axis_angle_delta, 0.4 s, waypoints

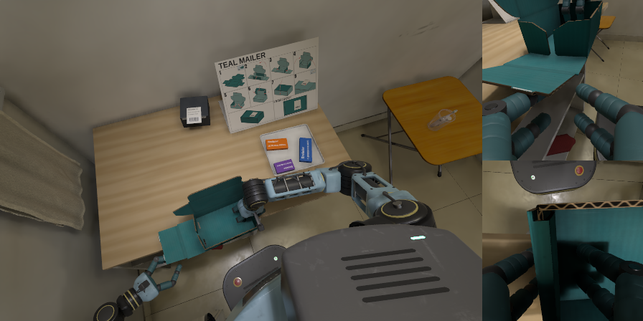R 325 -39 817, 2 8 -100, 13 99 8, 29, tips 19 -23 131, 19 22 131, -19 23 131, -19 -24 131. L 296 268 814, 26 -90 -35, -97 -23 -11, 26, tips 19 21 131, 19 -21 131, -19 -21 131, -19 21 131. Base. Camera 152 75 1701, 38 -20 -90, -48 -87 -1

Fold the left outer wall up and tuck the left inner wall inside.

right position: -0.1 0.0 -0.7; rotation: 0.84 0.51 -0.18 0.6; gripper: 3.3; thumb: 0.0 -0.3 0.0; index: 0.0 0.1 0.0; middle: 0.0 0.0 0.0; ring: 0.0 -0.3 0.2
left position: 1.5 -1.3 2.7; rotation: 0.18 -0.80 -0.58 41.8; thumb: 0.0 0.0 0.0; index: 0.0 0.0 0.0; middle: 0.0 0.0 0.0; ring: 0.0 0.0 0.0
